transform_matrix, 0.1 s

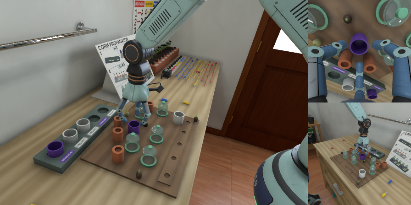R 514 -79 76, -1 0 -100, -20 98 0, 57, tips 0 -37 146, 31 18 146, -32 18 147. Base. Camera 279 454 481, 26 -83 -49, -93 -35 11
matrix: -0.980 -0.201 -0.008 0.514 -0.201 0.980 -0.004 -0.079 0.009 -0.002 -1.000 0.076; gripper: 0.057; thumb: 0.000 -0.037 0.146; index: 0.031 0.018 0.146; middle: -0.032 0.018 0.147
base: 0.000 0.000 0.000

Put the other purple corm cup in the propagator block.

matrix: -0.980 -0.201 -0.007 0.514 -0.201 0.980 -0.004 -0.079 0.007 -0.003 -1.000 0.057; thumb: 0.000 -0.036 0.146; index: 0.031 0.019 0.146
